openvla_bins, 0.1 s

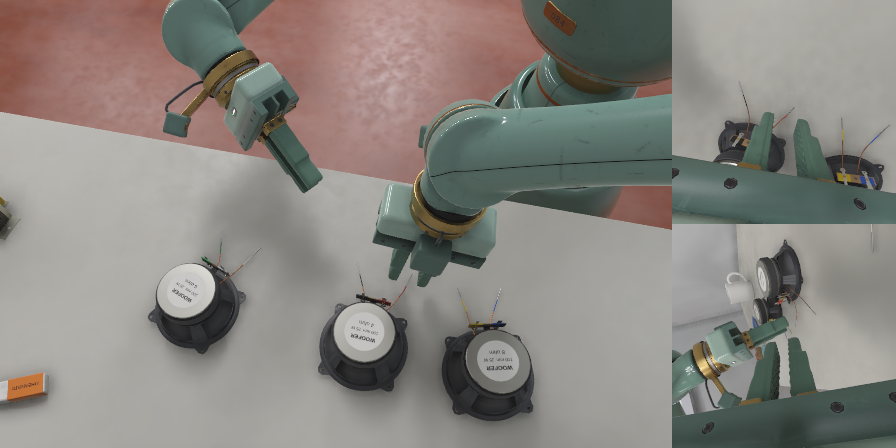R -32 -52 643, 59 81 1, -30 21 93, 11. L 84 54 642, -14 54 83, 97 24 1, 22. Camera 631, -3 -49 -87

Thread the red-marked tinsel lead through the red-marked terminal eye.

128 128 128 128 128 128 26 128 128 129 126 139 136 52
